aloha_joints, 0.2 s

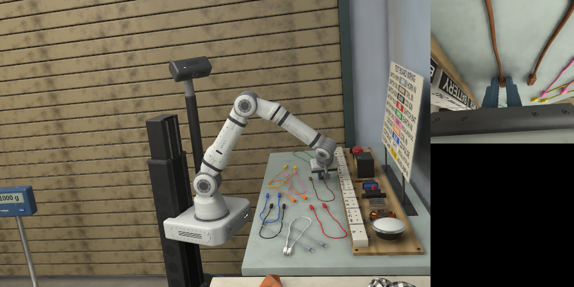R joints -16 27 102 43 67 54, 496 272 836, -31 56 -77, -87 -49 0, 11. Torso joints 307. Base. Camera 1146 -1566 1534, -53 81 -25, 85 51 -12
[-0.283, 0.477, 1.788, 0.744, 1.178, 0.939, 0.10, 0.307, 0.000, 0.000, 0.000]

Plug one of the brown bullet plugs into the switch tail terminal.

[-0.291, 0.441, 1.776, 0.727, 1.197, 0.965, 0.00, 0.307, 0.000, 0.000, 0.000]
